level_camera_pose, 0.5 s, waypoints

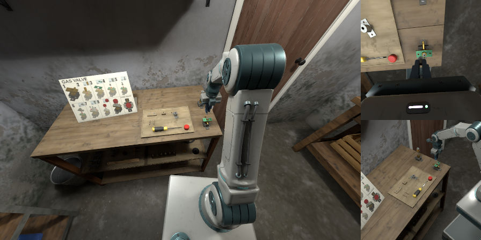R 173 544 540, 0 100 0, 99 0 13, 6. Camera 691, 0 77 64, 100 0 0
R543636385500600500599500513006

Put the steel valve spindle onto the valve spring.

R547639384500600500599500513004
